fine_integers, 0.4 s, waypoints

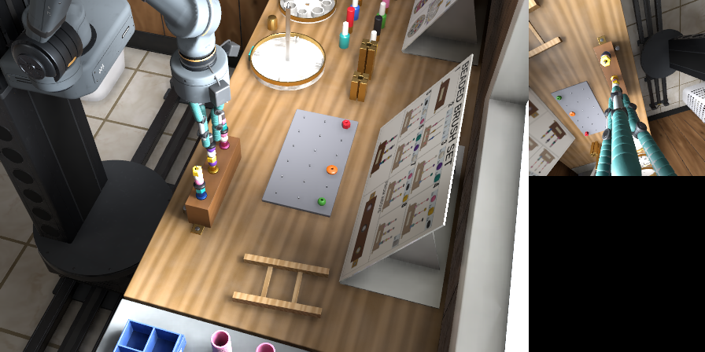R 468 -172 173, 0 0 -100, -92 -40 0, 13. Base. Camera 838 -956 1122, -19 59 -78, 96 29 -2
46844,-17232,17296,-26251,17170,16,1345,0,0,0

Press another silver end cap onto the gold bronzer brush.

46800,-17291,16381,-26280,17190,86,0,2,-71,-2
